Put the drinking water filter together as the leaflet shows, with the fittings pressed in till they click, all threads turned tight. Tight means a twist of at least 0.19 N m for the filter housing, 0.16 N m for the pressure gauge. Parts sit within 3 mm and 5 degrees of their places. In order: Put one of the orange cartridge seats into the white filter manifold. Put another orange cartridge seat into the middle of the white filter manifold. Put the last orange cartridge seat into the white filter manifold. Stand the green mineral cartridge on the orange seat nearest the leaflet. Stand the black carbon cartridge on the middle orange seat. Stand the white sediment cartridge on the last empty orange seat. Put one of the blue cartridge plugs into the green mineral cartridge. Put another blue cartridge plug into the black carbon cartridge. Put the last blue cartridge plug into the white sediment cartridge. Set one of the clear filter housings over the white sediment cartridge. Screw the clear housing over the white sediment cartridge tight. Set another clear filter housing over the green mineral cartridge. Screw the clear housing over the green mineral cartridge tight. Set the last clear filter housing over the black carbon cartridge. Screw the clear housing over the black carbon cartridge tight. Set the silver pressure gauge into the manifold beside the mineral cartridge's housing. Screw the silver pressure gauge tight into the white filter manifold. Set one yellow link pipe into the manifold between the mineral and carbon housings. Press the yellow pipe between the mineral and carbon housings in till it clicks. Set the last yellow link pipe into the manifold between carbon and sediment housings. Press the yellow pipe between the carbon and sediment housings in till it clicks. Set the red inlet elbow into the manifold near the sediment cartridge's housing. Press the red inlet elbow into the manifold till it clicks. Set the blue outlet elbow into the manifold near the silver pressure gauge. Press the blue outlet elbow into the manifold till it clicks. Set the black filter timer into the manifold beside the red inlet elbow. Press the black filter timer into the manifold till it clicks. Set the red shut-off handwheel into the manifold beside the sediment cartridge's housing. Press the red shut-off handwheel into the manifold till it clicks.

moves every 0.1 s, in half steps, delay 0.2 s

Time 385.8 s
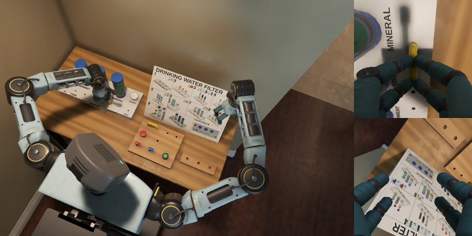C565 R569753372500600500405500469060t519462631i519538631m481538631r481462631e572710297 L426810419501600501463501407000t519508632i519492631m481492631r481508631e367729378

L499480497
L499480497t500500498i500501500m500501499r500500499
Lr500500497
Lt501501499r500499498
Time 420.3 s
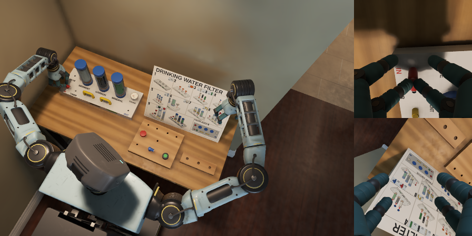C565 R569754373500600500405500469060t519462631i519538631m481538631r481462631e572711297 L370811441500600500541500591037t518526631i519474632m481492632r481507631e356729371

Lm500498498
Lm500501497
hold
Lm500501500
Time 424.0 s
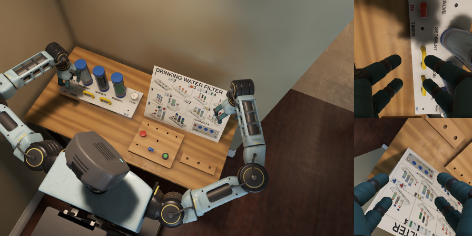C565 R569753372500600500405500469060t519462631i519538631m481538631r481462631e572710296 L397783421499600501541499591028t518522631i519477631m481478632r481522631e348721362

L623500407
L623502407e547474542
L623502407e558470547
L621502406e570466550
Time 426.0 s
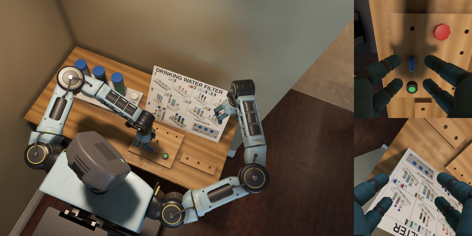C565 R569754372500600500405500469060t519462631i519538631m481538631r481462631e572710296 L483801358499600500539501592028t518522631i519477631m481478632r481522631e418716383

hold
hold
hold
L498500499
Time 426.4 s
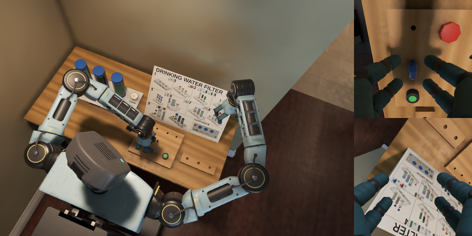C565 R569753372500600500405500469060t519462631i519538631m481538631r481462631e572710296 L483806357500600500539500592028t518522631i519477631m481478632r481522631e419718383

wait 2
L497500501
hold
L496500500
hold
L496500498
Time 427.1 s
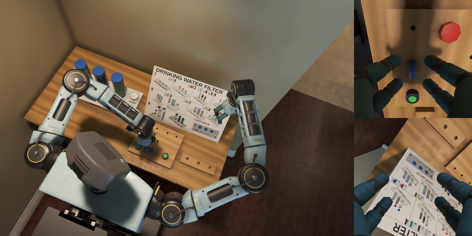C565 R569754372500600500405500469060t519462631i519538631m481538631r481462631e572710296 L483807357500600500539500592028t518522631i519477631m481478632r481522631e419718383

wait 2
L498512499
L499526497
L501544498
L501556498
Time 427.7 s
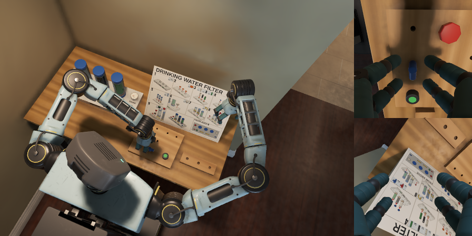C565 R569754372500600500405500469060t519462631i519538631m481538631r481462631e572710296 L483808357500600500539500592028t518522631i519477631m481478632r481522631e419719383

L498556499
L498546499
L496530498
hold
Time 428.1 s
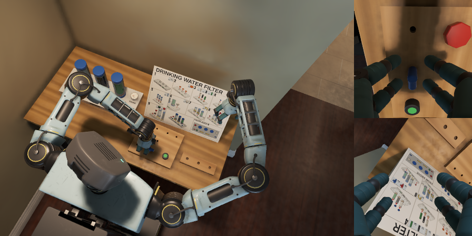C565 R569754372500600500405500469060t519462631i519538631m481538631r481462631e572710296 L483817357499600500539501592028t518522631i519477631m481478632r481522631e422724383

hold
hold
hold
Lm500512499r500489500
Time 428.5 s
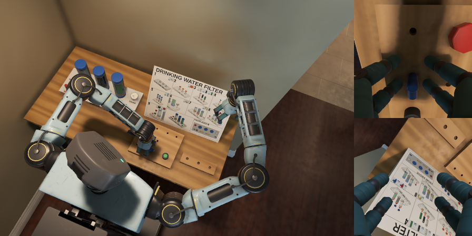C565 R569754372500600500405500469060t519462631i519538631m481538631r481462631e572710296 L483819357500600500539500592028t518522631i519477631m481478632r481522631e422725383

Lm500517495r500483495
Lm500517494r500483494
Lm500516493r500484493
Lm500516493r500484493
Lm500516493r500484493
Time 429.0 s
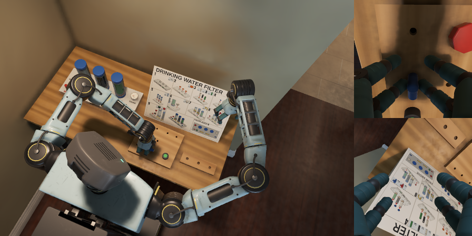C565 R569754372500600500405500469060t519462631i519538631m481538631r481462631e572710296 L483819357500600500539500592028t518522631i519477631m481487630r481513630e422725383

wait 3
L498480499e501480498
L497456501e494470499
L492426508
L485408520500498500500
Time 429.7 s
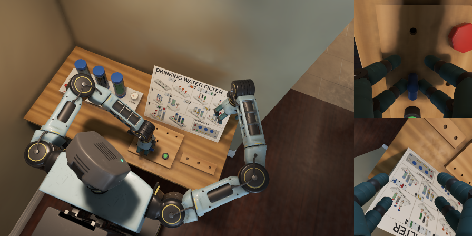C565 R569754372500600500405500469060t519462631i519538631m481538631r481462631e572710296 L483815357500600500539500592028t518522631i519477631m481487630r481513630e422723382

L468414549
L450432581
L433456606500498500500
L425472618
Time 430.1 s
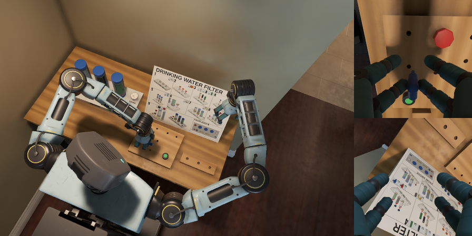C565 R569754372500600500405500469060t519462631i519538631m481538631r481462631e572710296 L479803364500600500538500592028t518522631i519477631m481487630r481513630e413716384

L421480623
L420484625501498503500
L422484625501496503500
L420486625
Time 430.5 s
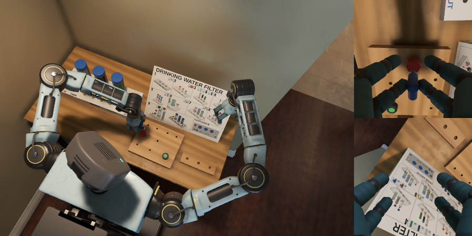C565 R569754372500600500405500469060t519462631i519538631m481538631r481462631e572710296 L468799383500600499537500593028t518522631i519477631m481487630r481513630e397715385

L424492622
L427502614502498501500e461508494
L447522582
L469538547
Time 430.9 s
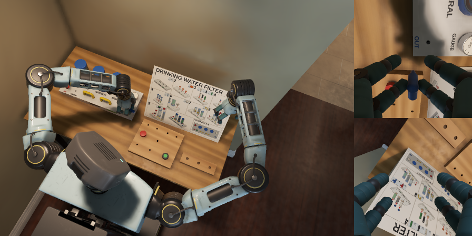C565 R569753372500600500405500469060t519462631i519538631m481538631r481462631e572710296 L456798403500600499536501593028t518522631i519477631m481487630r481513630e387716384

L488534519
hold
hold
L499502497
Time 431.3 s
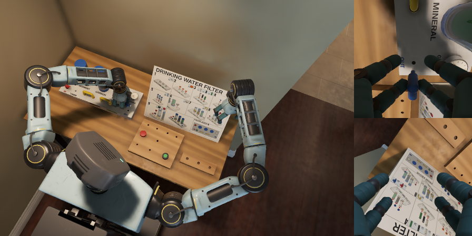C565 R569754372500600500405500469060t519462631i519538631m481538631r481462631e572710296 L452803410499600499536501593028t518522631i519477631m481487630r481513630e386718384

hold
hold
hold
hold
L499498497
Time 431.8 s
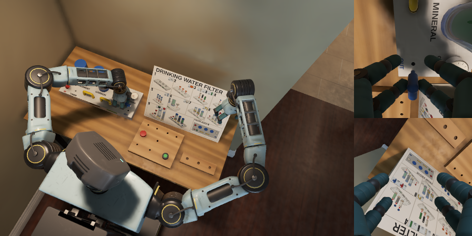C565 R569753372500600500405500469060t519462631i519538631m481538631r481462631e572710296 L452803410499600500535500593028t518522631i519477631m481487630r481513630e386719384

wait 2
L501510498501500498500
L501524498499498497500
L502538496500498496500
L502544496498498495500
L502540496
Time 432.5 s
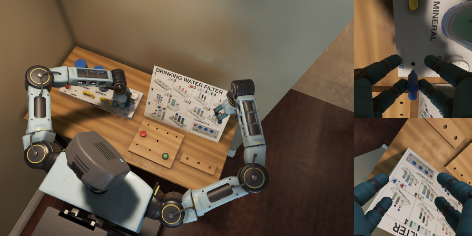C565 R569753372500600500405500469060t519462631i519538631m481538631r481462631e572710296 L452805409500600500535500594028t518522631i519477631m481487630r481513630e386720384

L501532498
L501524498
L499518497
L499512497
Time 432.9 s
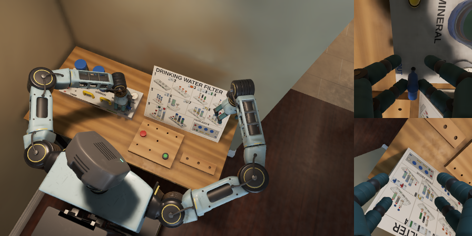C565 R569753372500600500405500469060t519462631i519538631m481538631r481462631e572710296 L453812409502600499534500594028t518522631i519477631m481487630r481513630e387723385

hold
hold
hold
hold
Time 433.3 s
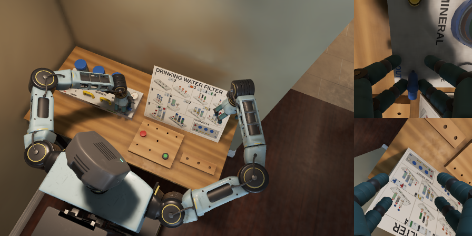C565 R569753372500600500405500469060t519462631i519538631m481538631r481462631e572710296 L453814409502600499534500594028t518522631i519477631m481487630r481513630e388724385

L498508499
L499516497
L499516497
hold
hold
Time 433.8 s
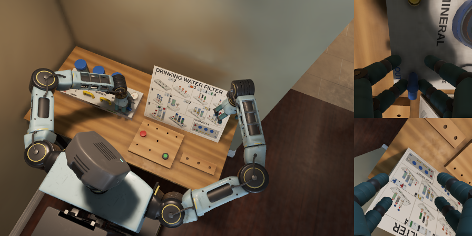C565 R569753372500600500405500469060t519462631i519538631m481538631r481462631e572710296 L453816409502600499534500594028t518522631i519477631m481487630r481513630e388725385

hold
Lm500512495r500488495
Lm500504499r500496499
Lt500501500i500499500m500499500r500501500
L499498497t500504500i500496500m500497500r500503500
